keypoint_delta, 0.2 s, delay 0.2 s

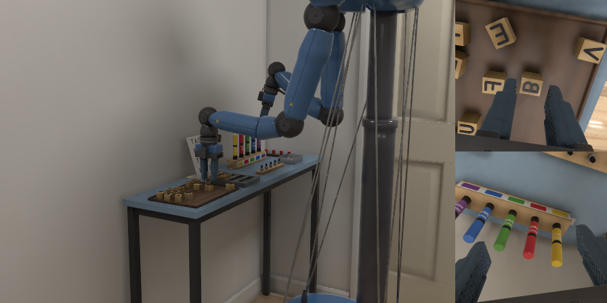R 155 307 2427, -24 95 21, -11 19 -98, 94. L -70 471 2009, 0 100 1, 85 0 -53, 33. Base. Camera 531, 0 18 98, 100 0 0

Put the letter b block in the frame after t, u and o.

R500500500 L497509493499501498499501498 B500500500
